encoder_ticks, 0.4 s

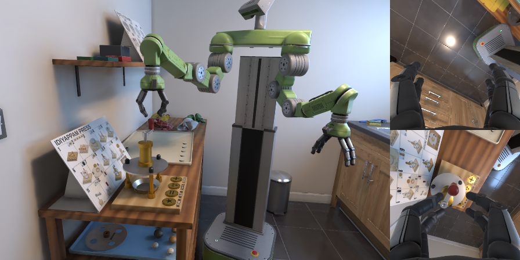R joints 8 48 51 16 115 153 -26, 655 -276 1187, 0 0 -100, -70 72 0, 42, tips 18 -29 147, 18 29 147, -18 29 147, -18 -29 147. L joints 38 -35 87 64 66 -155 81, 357 411 1031, 0 0 -100, -61 -79 0, 126, tips 18 74 147, 18 -74 146, -18 -74 147, -18 74 147. Torso joints 810. Base. Camera 1454 271 1378, -88 -39 -26, -42 91 4
2136,2591,2626,2235,3359,3792,1747,42,18,-29,147,18,29,147,-18,29,147,-18,-29,147,2477,1645,3037,2778,2802,280,2972,126,18,74,147,18,-74,146,-18,-74,147,-18,74,147,810,0,0,2048

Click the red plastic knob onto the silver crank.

2145,2598,2575,2274,3376,3777,1949,42,18,-29,147,18,29,147,-18,29,147,-18,-30,146,2477,1646,3032,2781,2800,282,2969,126,18,74,146,18,-75,146,-18,-74,147,-18,74,147,812,0,0,2048
